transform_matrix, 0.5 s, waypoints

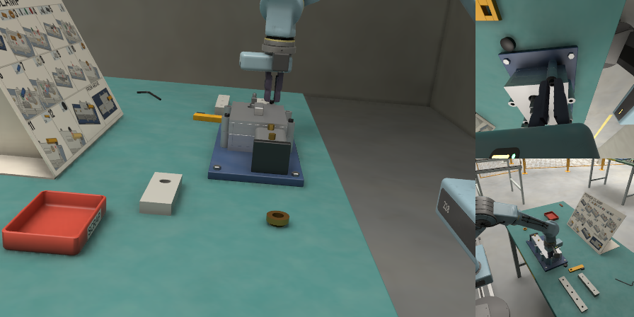R 520 -229 91, 0 0 -100, -99 -14 0, 8. Base. Camera 571 902 317, 1 -95 -31, -100 -4 8
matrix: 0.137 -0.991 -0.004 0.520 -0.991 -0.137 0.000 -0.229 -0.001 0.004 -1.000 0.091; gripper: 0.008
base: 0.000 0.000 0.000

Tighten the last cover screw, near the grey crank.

matrix: -0.819 -0.574 -0.005 0.521 -0.574 0.819 -0.001 -0.225 0.005 0.002 -1.000 0.091; gripper: 0.000
base: 0.000 0.001 0.000
